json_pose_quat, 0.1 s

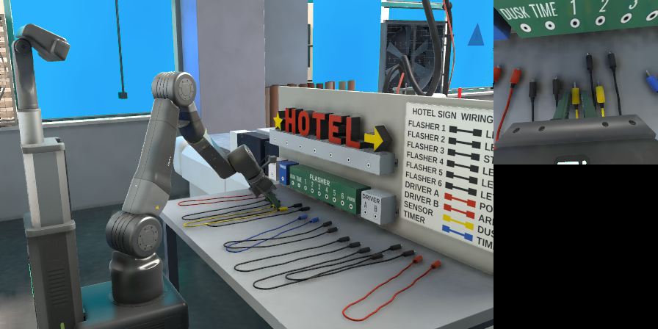R 610 160 877, 57 0 -82, 1 -100 0, 21. Base. Camera -210 -1261 1383, 44 87 -21, 89 -45 -2
{"arm": {"position": [0.610, 0.160, 0.877], "rotation": [0.001, -0.954, -0.003, -0.301], "gripper": 0.021}, "base": [0.000, 0.000, 0.000]}

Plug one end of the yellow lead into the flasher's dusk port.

{"arm": {"gripper": 0.000}}
